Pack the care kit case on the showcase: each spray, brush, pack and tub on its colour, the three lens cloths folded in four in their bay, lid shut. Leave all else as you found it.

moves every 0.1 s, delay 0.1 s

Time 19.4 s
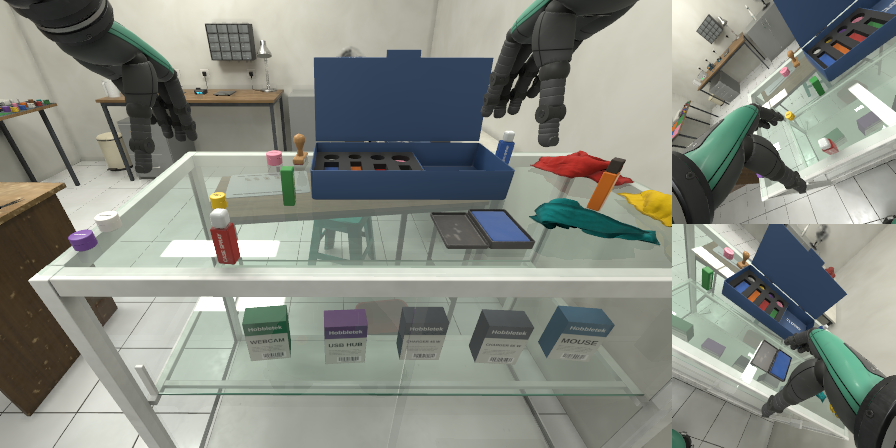C532 R549520336500600501498499600096t515488623i521606624m504606625r487607622l472604602e611515270 L448531345500600500502500400096t515512623i521394624m504394625r487393622l472396602e393526273 E500525

hold
Lm500502500
Li498500500m500519499r500511501l500502501
Li496500500m500544485r500542494l502524507
Li495500500m501555462r502563467l506554496
Lm502541456r503551448l507561468
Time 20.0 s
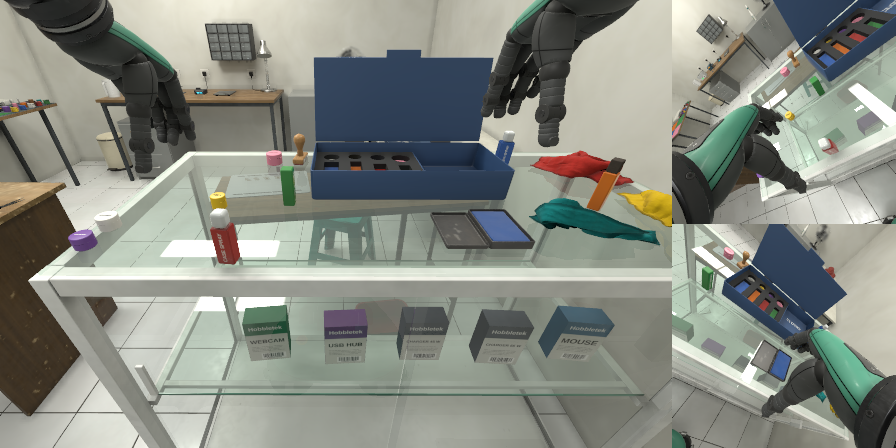C532 R549520336500600501498499600096t515488623i521606624m504606625r487607622l472604602e611515270 L448531345500600500502500400080t515512623i517394624m504439609r488438613l474423609e393526273 E500525

Li498500500m502517469r502523457l505538455
Ll501510466
Lm500501494l500499484
Lm500500496r500500498
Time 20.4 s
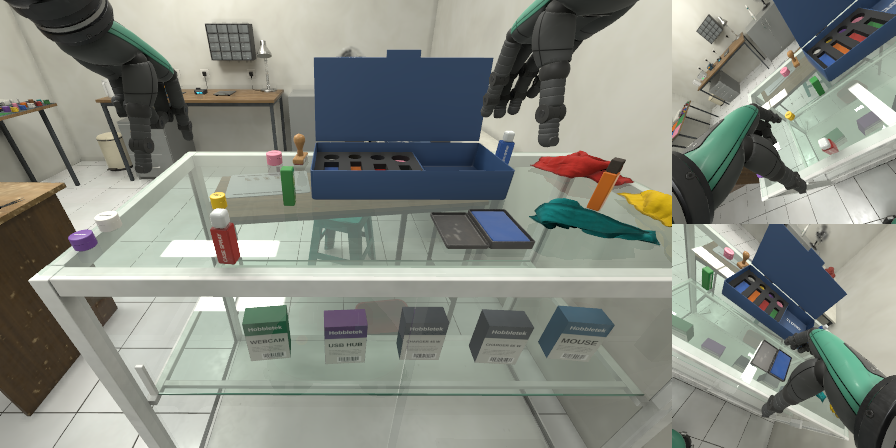C532 R549520336500600501498499600096t515488623i521606624m504606625r487607622l472604602e611515270 L448531345500600500502500400072t515512623i515395624m506456577r490461570l478461562e393526273 E500525

R500497499 L500497499r500499496l501500496
R500490498e498497503 L500490499r500500498e504500504
R500482498e497492503 L500482498501500500500r500500498e507497505
R500476498501500500500e496485502 L500475498r500500499e508491504
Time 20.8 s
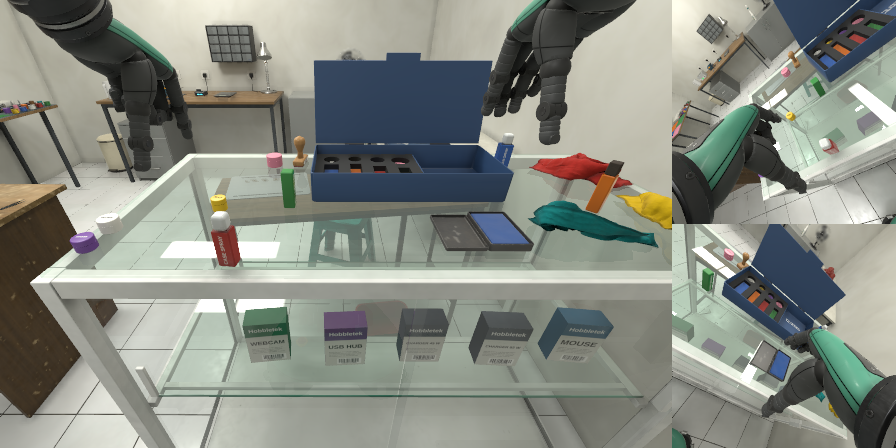C532 R549519338500600501498499600096t515488623i521606624m504606625r487607622l472604602e610518273 L448530346500600501502501400072t515512623i515394624m506456575r490460567l479461559e394530276 E500525

R500473498e495482502 L500473498e509487504
R500474499e495480501 L501473499e509484503
R500479501e497480499 L500478501e507484501
R500480501e497480499 L500480501e506484500
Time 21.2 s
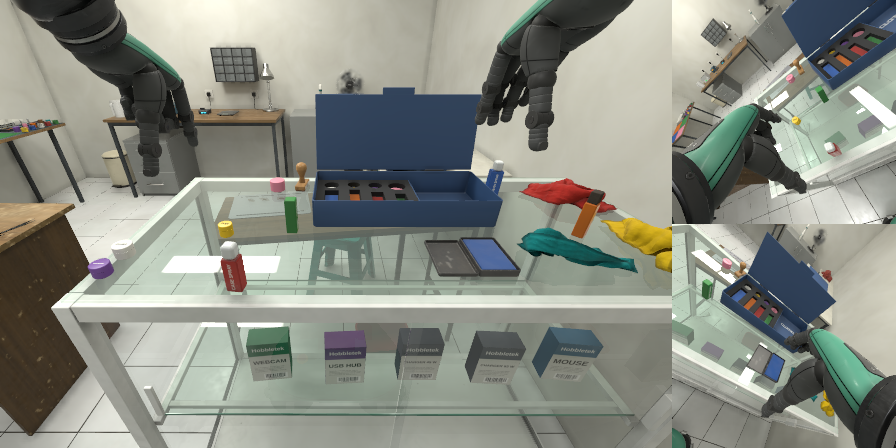C529 R549519341500600501498499600096t515488623i521606624m504606625r487607622l472604602e608519277 L448530350500600501502501400072t515512623i515394624m506456575r490460567l479461559e398534282 E500525

R500478501e497479499 L500479501e506483500
R500477500e497479499 L500478500e506483501
R500480500e498481499 L500480500e506485501
R500481501e498482499 L500481501e506486501
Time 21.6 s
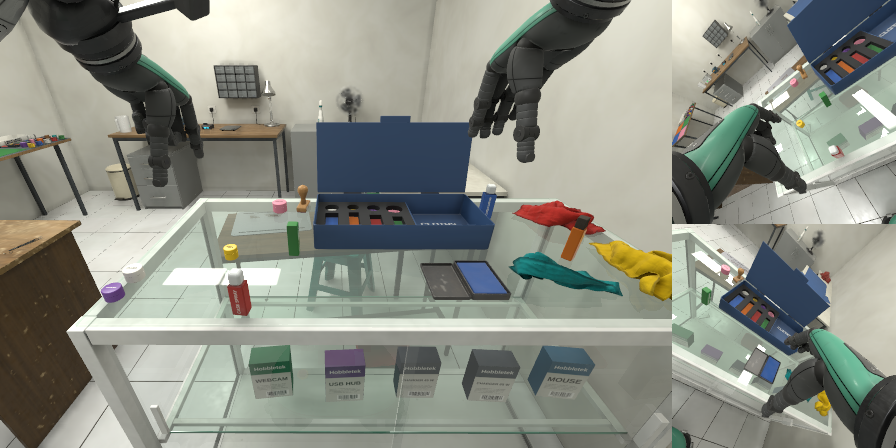C528 R549520345500600501498499600096t515488623i521606624m504606625r487607622l472604602e607521280 L448531353500600500502500400072t515512623i515394624m506456575r490460567l479461559e400537285 E500525

R500482502e498482500 L500481502e507487502
R500486501499500500500e499484499 L500486501e506490501
R500493501e500490500 L501493500499500500500e505496501
Re500498500 L500499500e505503502
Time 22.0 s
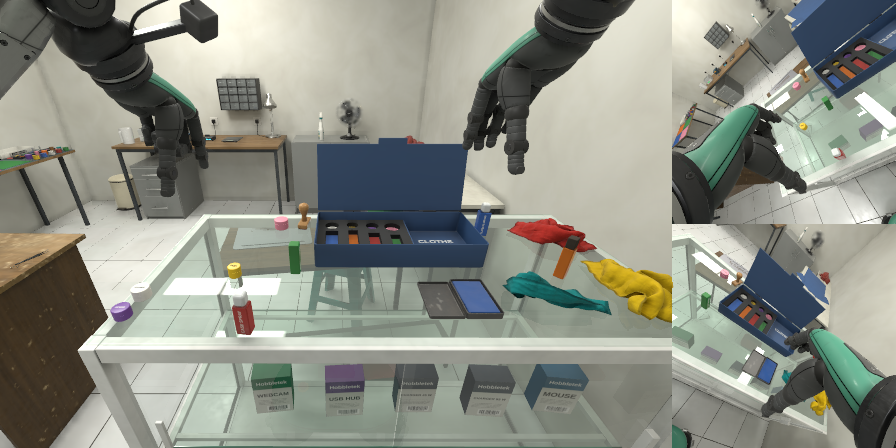C527 R549524348500600500498500600096t515488623i521606624m504606625r487607622l472604602e606524282 L448535356500600500503500400072t515512623i515394624m506456575r490460567l479461559e403543288 E500525

Le503504502
hold
hold
hold
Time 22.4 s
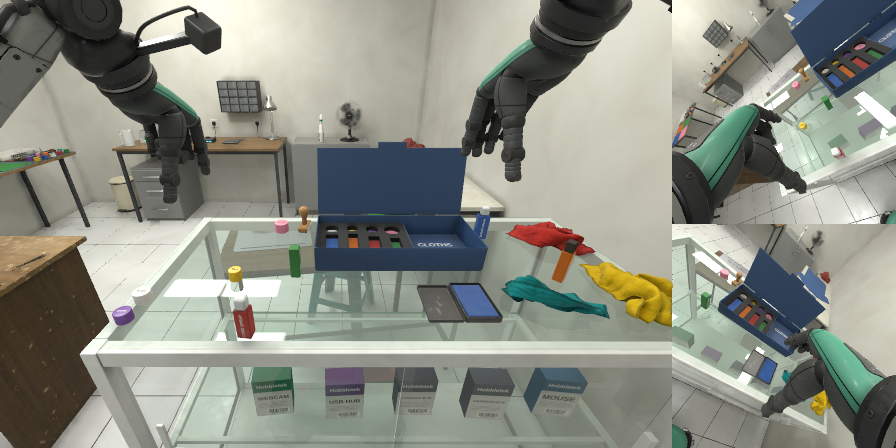C527 R549524348500600500498500600096t515488623i521606624m504606625r487607622l472604602e606524282 L448535356500600499503499400072t515512623i515394624m506456575r490460567l479461559e403543288 E500525

B502499500
R500499499 B506496500
B513493500
B520489500
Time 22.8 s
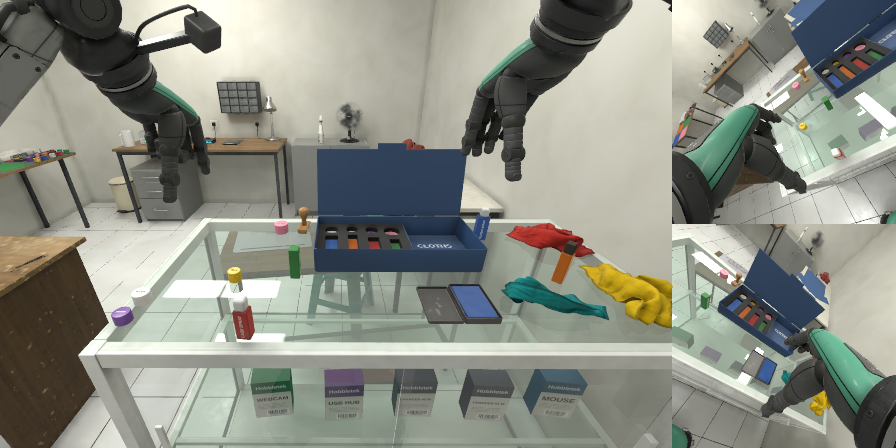C526 R549523348500600501498499600096t515488623i521606624m504606625r487607622l472604602e607524284 L448534356500600500503500400072t515512623i515394624m506456575r490460567l479461559e404543290 E500525

B526486500
B530483500
B534481501
B537480501
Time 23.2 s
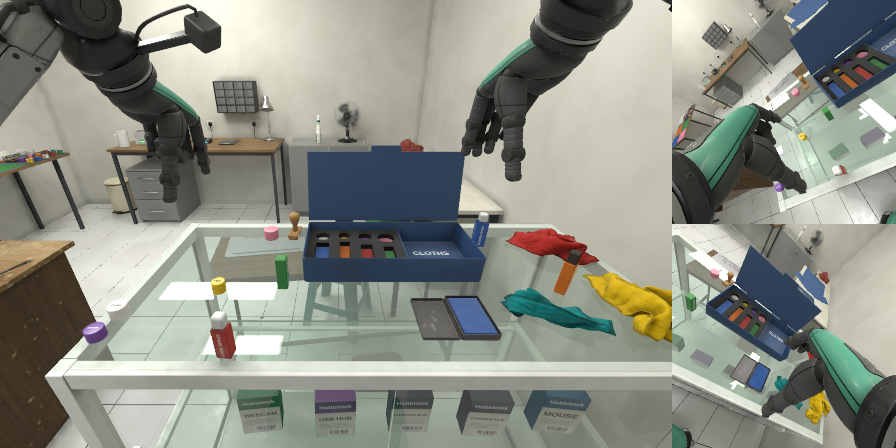C527 R549524348500600500498500600096t515488623i521606624m504606625r487607622l472604602e606524280 L448535356500600500503500400072t515512623i515394624m506456575r490460567l479461559e402543287 E500525

B538479500
B538479500
B538479500
B536480501
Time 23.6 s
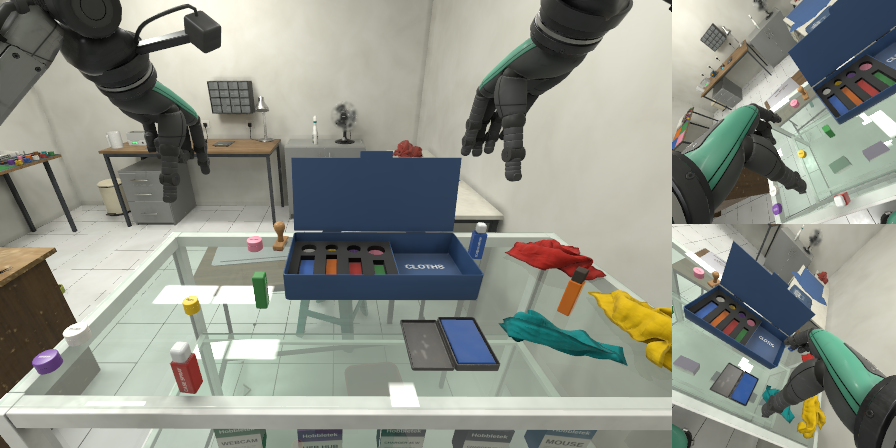C527 R549524348500600500498500600096t515488623i521606624m504606625r487607622l472604602e606524282 L448535356500600500503500400072t515512623i515394624m506456575r490460567l479461559e403543288 E500525

B533481500
B528484500
B523487500
B517491500
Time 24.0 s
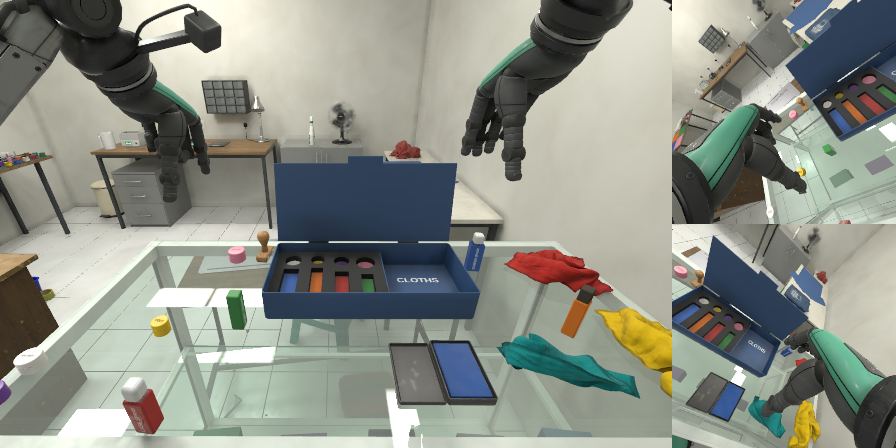C527 R549524348500600500498500600096t515488623i521606624m504606625r487607622l472604602e606524281 L448535356500600499503499400072t515512623i515394624m506456575r490460567l479461559e403543288 E500525

B511494500
B505497500
hold
hold
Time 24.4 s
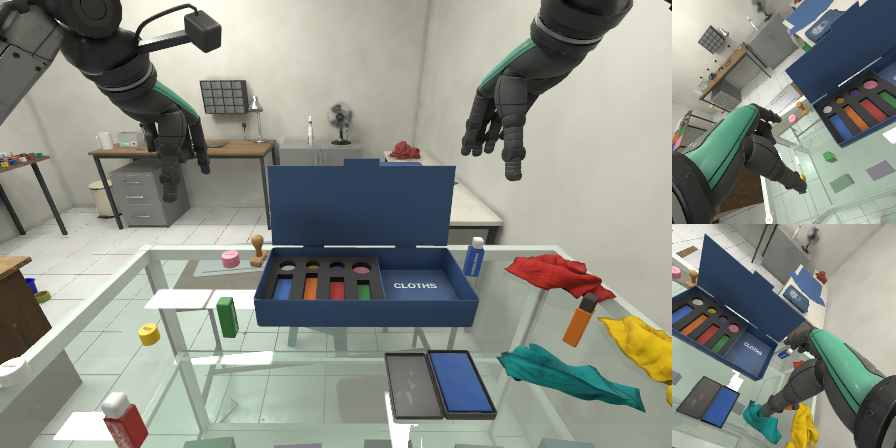C527 R549524348500600500498500600096t515488623i521606624m504606625r487607622l472604602e606524282 L448535356500600499503499400072t515512623i515394624m506456575r490460567l479461559e403543288 E500525

hold
hold
hold
E500502
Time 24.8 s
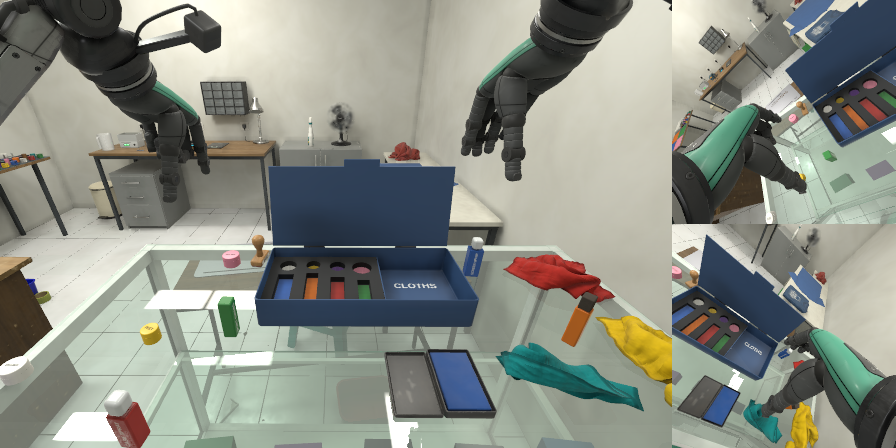C527 R549524348500600500498500600096t515488623i521606624m504606625r487607622l472604602e606524282 L448535356500600500503500400072t515512623i515394624m506456575r490460567l479461559e403543289 E500525

E500518
E501545
E502569
E502574
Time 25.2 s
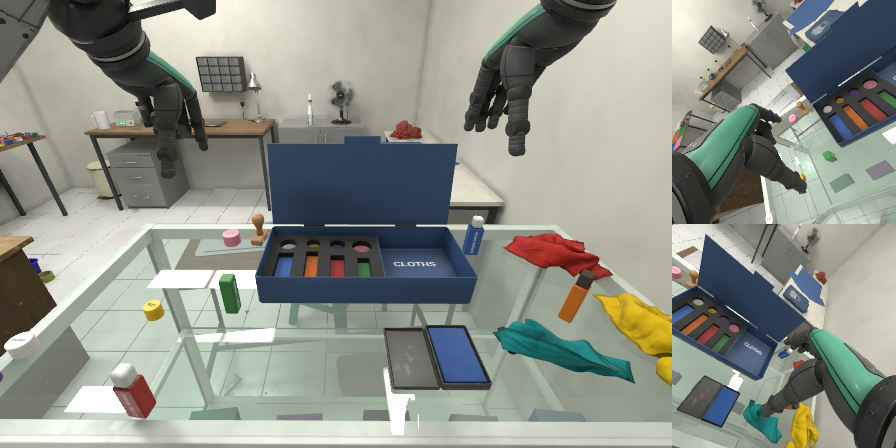C535 R549521349500600501498499600096t515488623i521606624m504606625r487607622l472604602e607521283 L448532357500600500502500400072t515512623i515394624m506456575r490460567l479461559e404540290 E500533

E501556
hold
hold
hold
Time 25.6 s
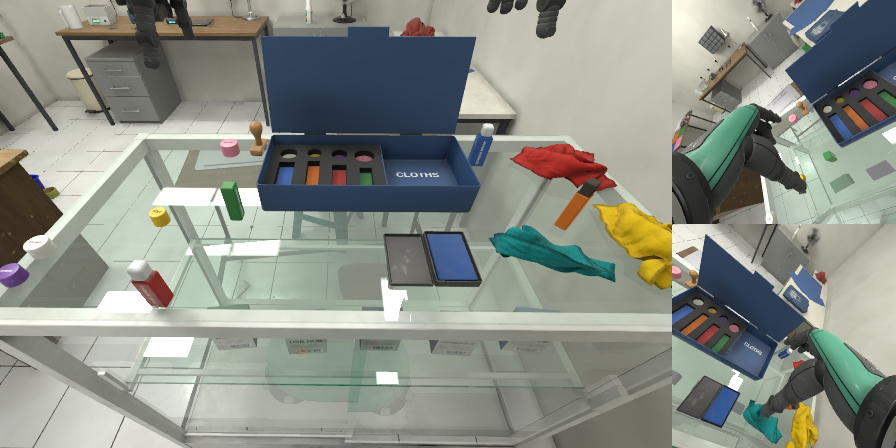C546 R549517350500600500499500600096t515488623i521606624m504606625r487607622l472604602e607518284 L449528359500600500502500400072t515512623i515394624m506456575r490460567l479461559e404536292 E500544

hold
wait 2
L500501499499502499500t500498500i500501500
L499503499499504499500t500493502i500507502e493499495
L497505498498505498500t500488501i500511501
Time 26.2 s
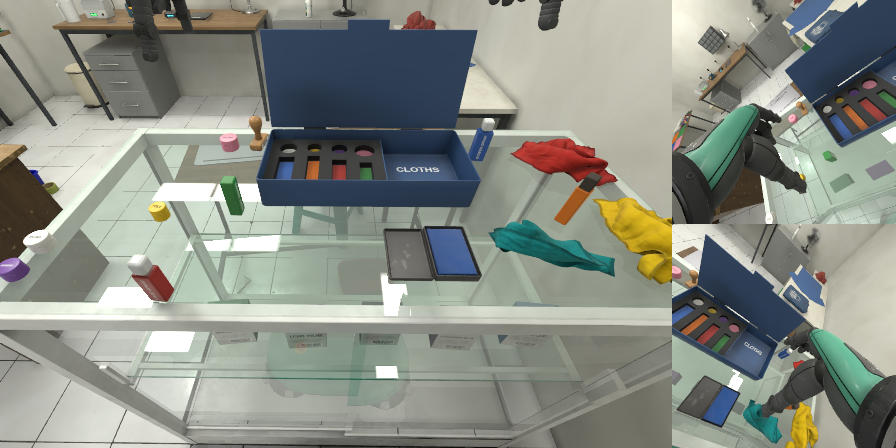C546 R549517350500600500499500600096t515488623i521606624m504606625r487607622l472604602e607517284 L449528359501600499500499400070t515511623i515396624m506456575r490460567l479461559e403536291 E500544

L497506497497507497500t500485501i500515501e491500493
L497508496496509496500i500512500
L496510496495511496500t500490500i500512500
L496512495494513495500t500499500i500501500
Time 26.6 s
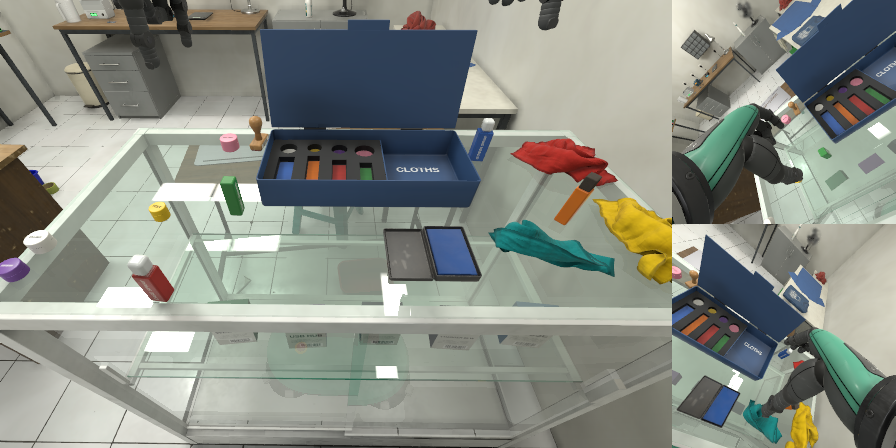C546 R549517350500600501499499600096t515488623i521606624m504606625r487607622l472604602e607518284 L448531357505600494489494401046t515495625i515412625m506456575r490460567l479461559e400538289 E500544

L495513495494515494500t500490500i500509500m500500498r500499498l500500499
L495513495494515494500t500499500i500502500m500500499r500500499l500500501
L495513495494515495500t500497500i500504500l500500501
L496513495494515495500i500502500
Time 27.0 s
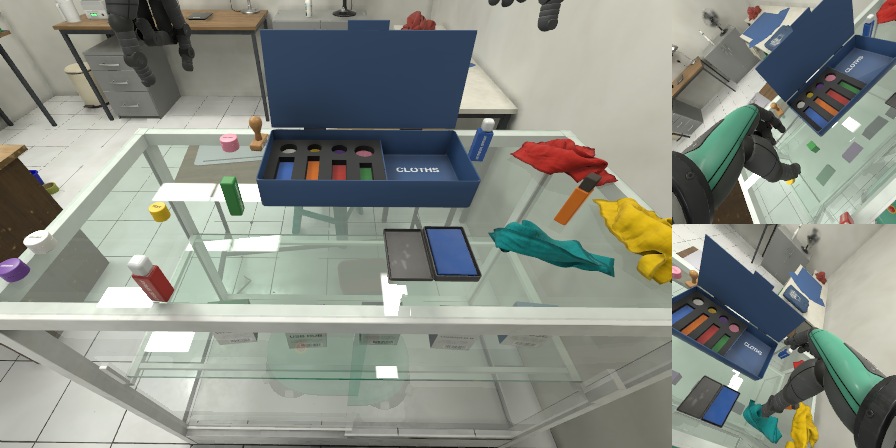C546 R549517350500600500499500600096t515488623i521606624m504606625r487607622l472604602e607517284 L446537355510598484467488406036t515489625i515419626m506456574r490460566l479461559e398542287 E500544

L496513495494515494500t501487499i501514499m500500499r500499498l500500498
L496514495493515494500t500500499i499500500m500500501r500499500l501500500
L495514495494515495500t499500500i499496500l501500500
L495514495494515495500t499504500r500500501l500500501
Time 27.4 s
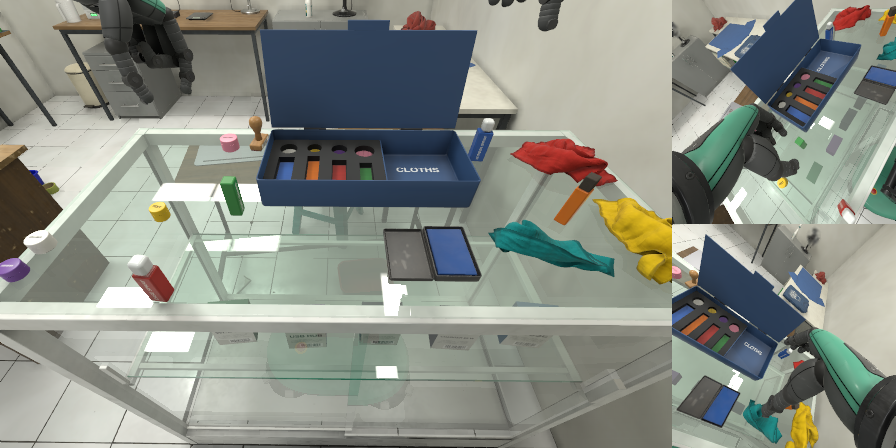C546 R549517350500600500499500600096t515488623i521606624m504606625r487607622l472604602e607517284 L444543352514595472446483417029t516485624i515425625m506456574r490459565l479461559e398545287 E500544

L496514495494515494500e500502500
L497514495493515494500e499498499
L496513495493514495500e501498501
L496513494494514495500e502499502
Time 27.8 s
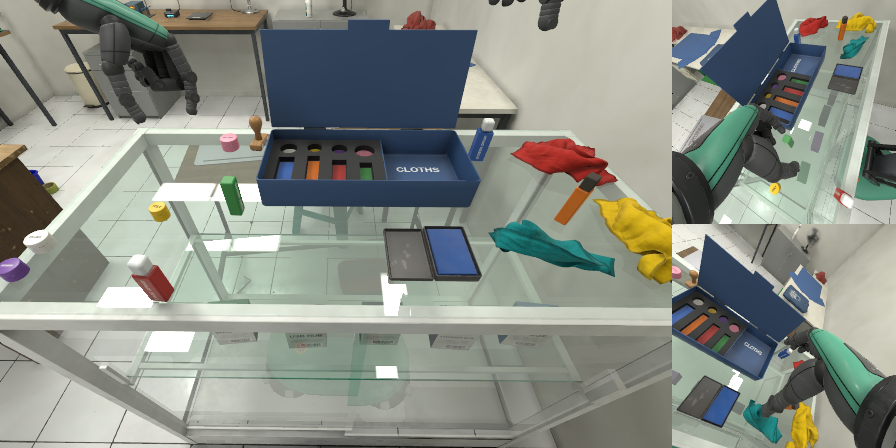C546 R549517350500600500499500600096t515488623i521606624m504606625r487607622l472604602e607517284 L443549350514591460428482433034t515487624i515420625m506456575r490459566l478461560e399545287 E500544

L496514494494515495500e503499503
L496514495494515494500e503496504
L497514495494515494500e504496505
L497514495494515495500e506495506
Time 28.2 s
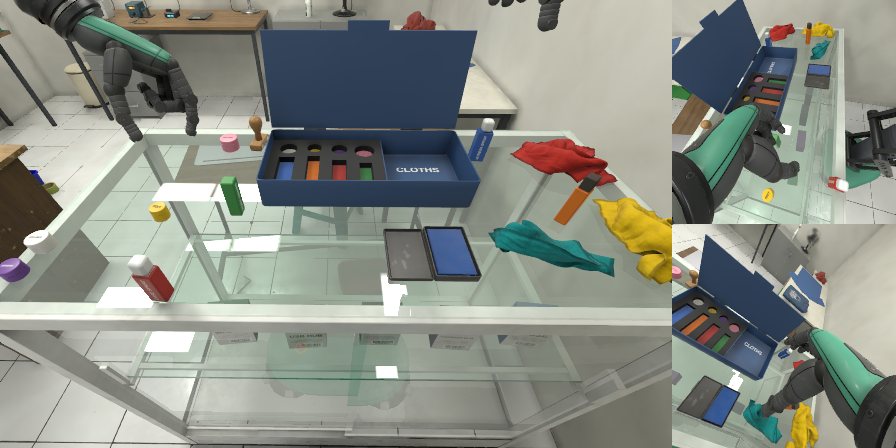C546 R549517350500600500499500600096t515488623i521606624m504606625r487607622l472604602e607517284 L441555346511585449413484454034t515487624i515420625m506456575r490459566l478461560e400544288 E500544

L497514495494515495500e508496508
L496513495494515495500e508495506
L497514495493515495500e509493506
L498513495493515495500e509486507
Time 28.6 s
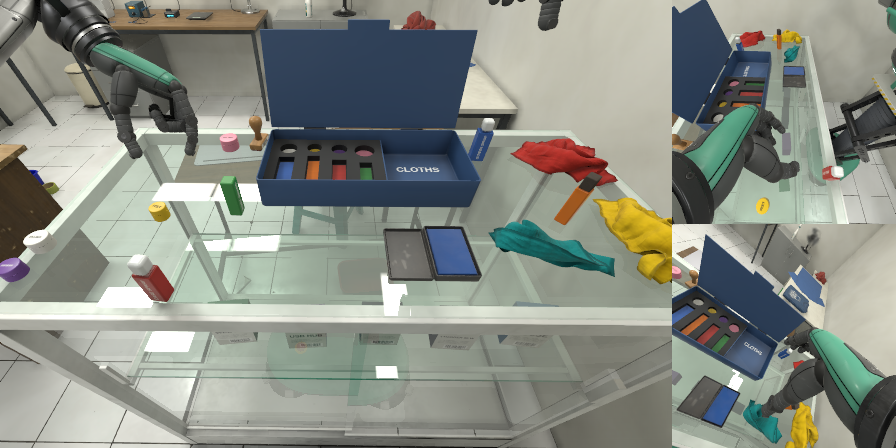C546 R549517350500600500499500600096t515488623i521606624m504606625r487607622l472604602e607517284 L439560344506580440405487473034t515487624i515420625m506456575r490459566l478461560e403542291 E500544

L498514494494515495500e507478506
L497512495495513495500e508475506
L498511496495511496500e513475509
L497512495495510496500e515477509
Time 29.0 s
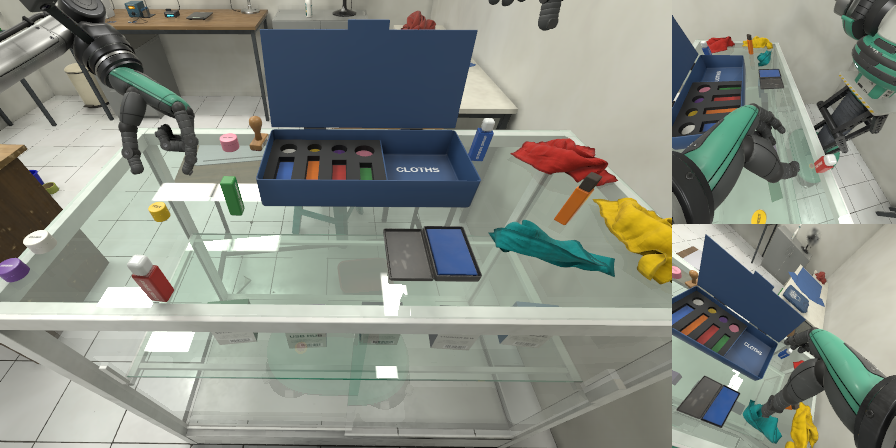C546 R549517350500600500499500600096t515488623i521606624m504606625r487607622l472604602e607517284 L438566342499574433400493494034t515487624i515420625m506456575r490459566l478461560e407532294 E500544

L496518489495511496500e510483504
L494525482495511496500e503490502
L494529476496508497500e488500492
L495528473e475507485
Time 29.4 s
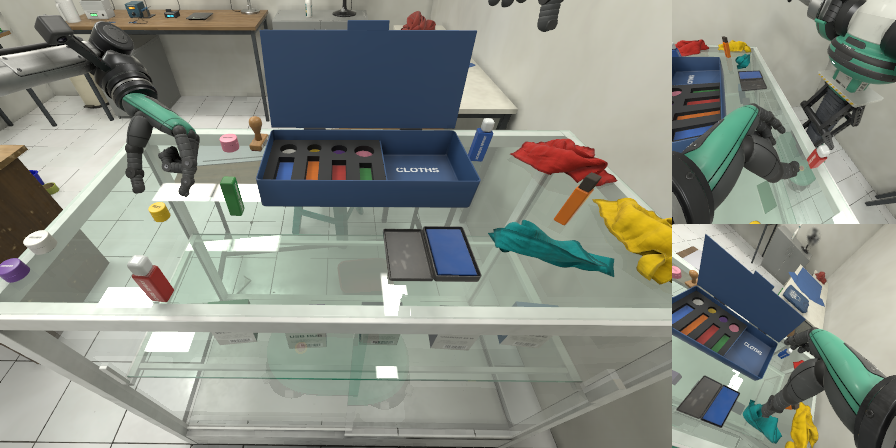C546 R549517350500600500499500600096t515488623i521606624m504606625r487607622l472604602e607517284 L436574336492570429401499510034t515487624i515420625m506456575r490459566l478461560e408528294 E500544

L496525474e473512484
L497519479500500500500
L498514485
L499510490
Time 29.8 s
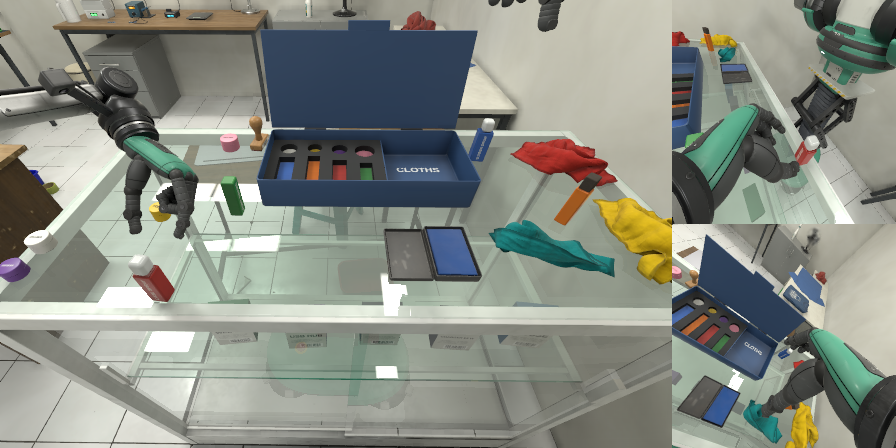C546 R549517350500600501499499600096t515488623i521606624m504606625r487607622l472604602e607518284 L435583326491569428401500512034t515487624i515420625m506456575r490459566l478461560e399531288 E500544

L500505495
hold
hold
hold
hold
